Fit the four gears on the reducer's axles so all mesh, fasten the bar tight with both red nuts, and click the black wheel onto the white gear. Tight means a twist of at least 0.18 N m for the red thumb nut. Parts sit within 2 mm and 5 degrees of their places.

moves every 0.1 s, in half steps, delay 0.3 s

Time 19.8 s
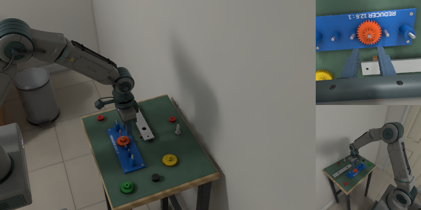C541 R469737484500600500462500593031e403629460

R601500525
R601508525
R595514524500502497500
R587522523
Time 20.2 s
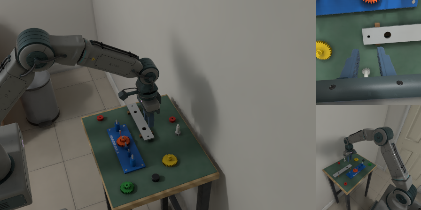C541 R490734490499600500462500593031e416642464

R565526517
R539526509
R517518502
R506506501
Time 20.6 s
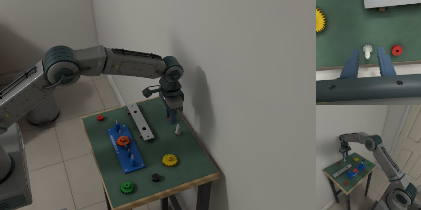C541 R509738494500600500463500593031e428660468

hold
hold
hold
R500508500
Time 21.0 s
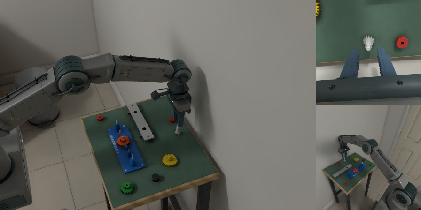C541 R512741495500600500463500593031e430663469

R498516501
R497524500
R499526498
R500528500
R500528500
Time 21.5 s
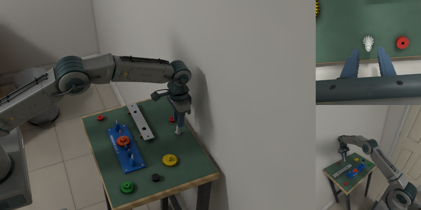C541 R512743495501600500463500593031e430664469

R500522500
R500514500
R500508500
R500504500
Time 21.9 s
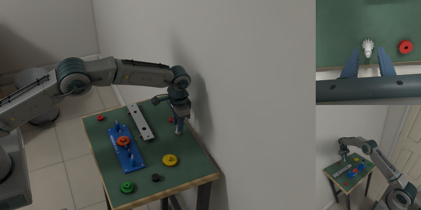C541 R512749495500600500463500593031e431666469

hold
R500500500500500500469
R500500500
hold
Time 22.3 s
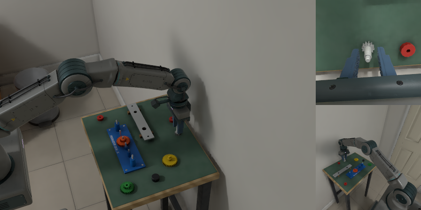C541 R512750495501600500463500593031e431666469

hold
hold
hold
R500488500
R497476500
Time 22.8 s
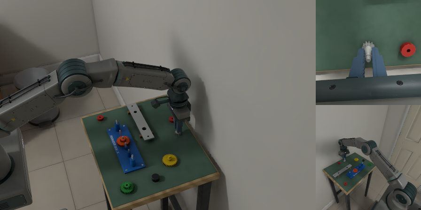C541 R512750495500600500463500593011e431666469

R483456498500498500500
R462444496501496502500
R438442494500496500500
R417452492500494500500e441406477
R404466491498494501500
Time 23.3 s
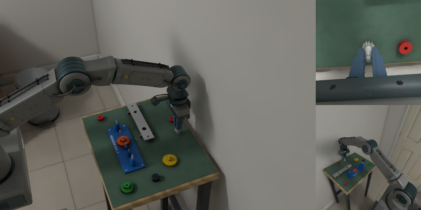C541 R510744495501600500462500593011e428659468

R399476488500494503500
R397486492
R397490492500496500500
R397496492500494500500
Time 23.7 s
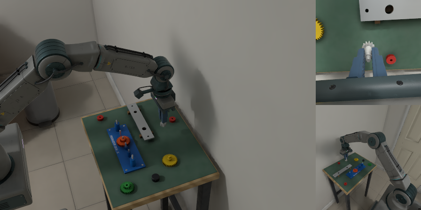C541 R493735493501600500459501591011e415640464

R397500489500494503500
R407508489500494503500
R422512493
R449514495
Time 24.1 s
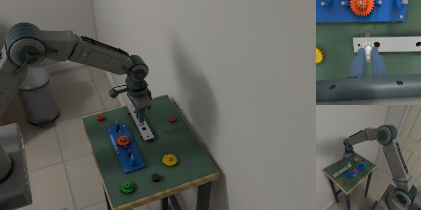C541 R471734492501600500455500589011e400628461

R473514497500498500500
R490510497
hold
R500500500
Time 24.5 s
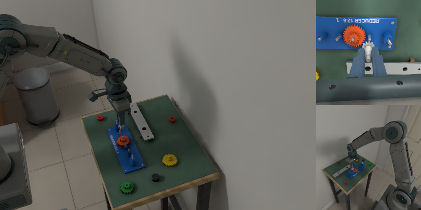C541 R457736490500600500453500588011e394624460

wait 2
R500504500
R501508502
R501512502
R500512500
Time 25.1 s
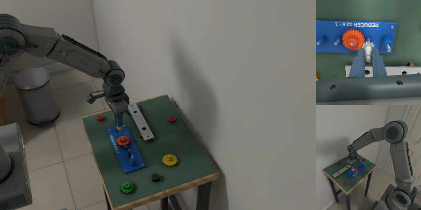C541 R457737490500600500453500588011e394624460

R499510498
R500510500
R500510500
R500512500
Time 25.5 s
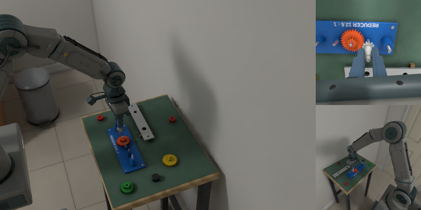C541 R457739490500600500453500588011e395625460

R500512500
R500512500
R500510500
R500510500
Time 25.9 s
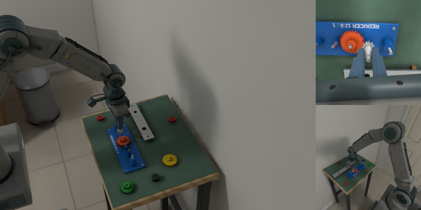C541 R457742490500600500453500588011e397626461

R500510500
R500510500
R500510500
R500512500
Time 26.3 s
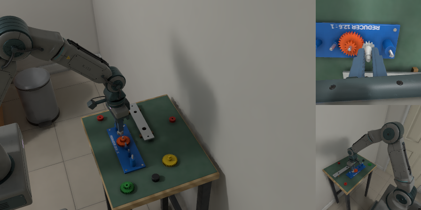C541 R457744490500600500453500588011e398626461

R500512500
R500510500
hold
R500502500
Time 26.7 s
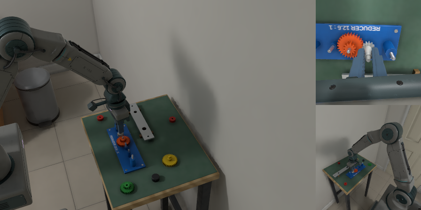C541 R457746490500600500453500588011e399627462

hold
hold
R500502500500500500510
R500502500500500500508
hold
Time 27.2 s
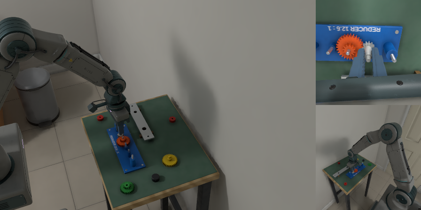C541 R457747490500600500453500588011e399627462

hold
R500492500
R500480500
R502470493
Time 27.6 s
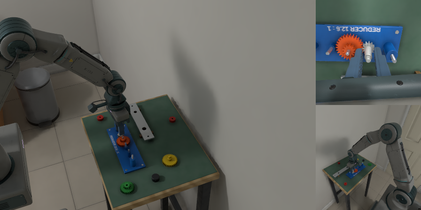C541 R457748490500600500453500588019e399628462

R504468482500502500500
R508472457500506500505
R514478428500510500500
R520484393498514501506
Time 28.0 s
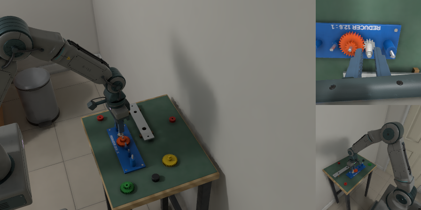C541 R457742489500600500453500588019e397626460

R525490379498516501500
R523498386500516500505
R521502387500514500500
R521508385500514500500
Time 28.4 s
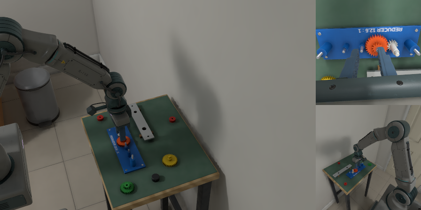C541 R460739470500600500461500592032e395624453

R522514389498514501500
R520522396499514498500
R519530401499514498500
R514534425500510500500
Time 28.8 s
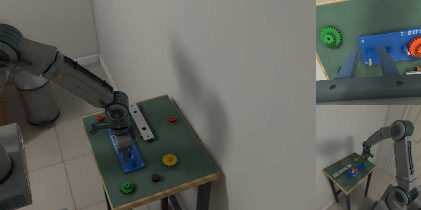C541 R465740447500600500471500596037e398625445

R509532456500508500500
R504524482
hold
hold
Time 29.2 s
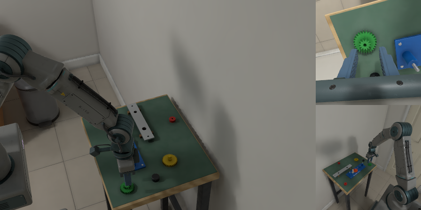C541 R468747432500600501478499598037e403628439

hold
hold
R500500500
R498504501
R496508501
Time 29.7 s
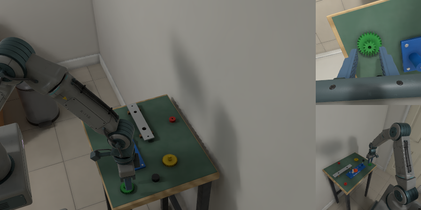C541 R468748431500600500479500598037e404629439

R494514502498502501500
R494518502
R495520504
R498516501
R500510500
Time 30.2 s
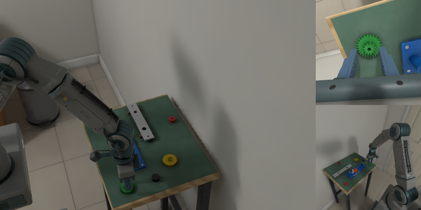C541 R467750431500600500480500598037e405630439

R500506500
hold
hold
R500500500500500500463
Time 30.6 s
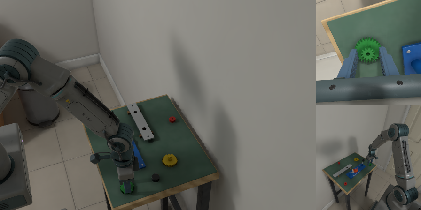C541 R466753432500600500480500598037e406631439

hold
hold
hold
hold
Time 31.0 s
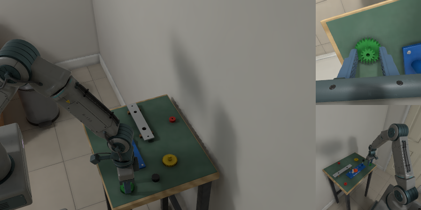C541 R466754432500600500480500598031e406631439

hold
R500488500
R500472500
R498448507502496499500
R499432518500492500500
R496428545500490500500
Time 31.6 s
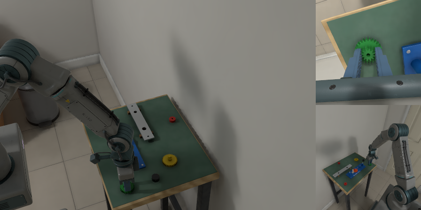C541 R466751432500600500480500598023e405630439

R495438574500488500500
R492458593500486500500
R491476602500486500500
R490492607501486502500
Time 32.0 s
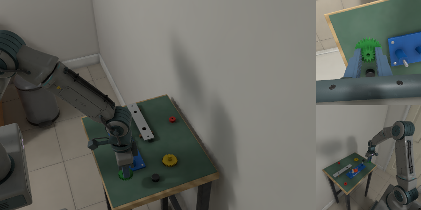C541 R466739438500600500475500597023e398625441

R490502607501486502500
R493516598500486500500
R495526584500488500500
R495528554
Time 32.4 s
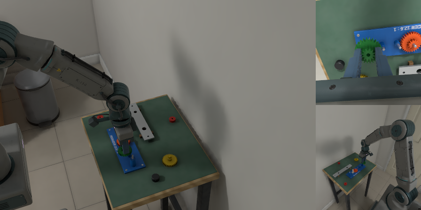C541 R464735462500600500464500593023e394623450

R497524527502496499500
R499514508
hold
hold
